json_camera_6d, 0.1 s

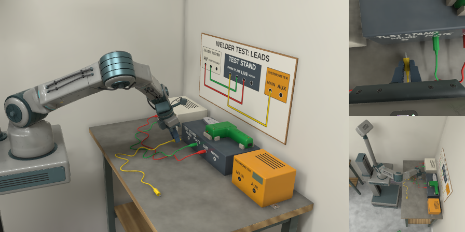R 8 96 1494, 32 82 48, 44 32 -84, 13. Base. Camera 1482, 1 -93 -36
{"arm": {"position": [0.008, 0.096, 1.494], "rotation": [0.838, -0.480, 0.260, 0.442, 0.317, -0.839], "gripper": 0.013}, "base": [0.000, 0.000, 0.000]}

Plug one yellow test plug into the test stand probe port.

{"arm": {"position": [0.021, 0.094, 1.500], "rotation": [0.841, -0.473, 0.262, 0.442, 0.320, -0.838], "gripper": 0.000}, "base": [0.000, 0.000, 0.000]}
